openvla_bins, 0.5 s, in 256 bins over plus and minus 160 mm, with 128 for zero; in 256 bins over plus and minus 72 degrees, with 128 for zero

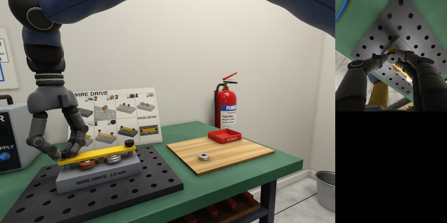R -288 107 440, 6 98 18, 46 -18 87, 18, tips 0 -20 175, 15 20 177, -15 22 178. Base. Camera 266, -6 -98 -18

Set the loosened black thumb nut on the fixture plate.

130 126 127 125 65 116 5 128 128 128 128 128 128 128 128 128 128 128 128
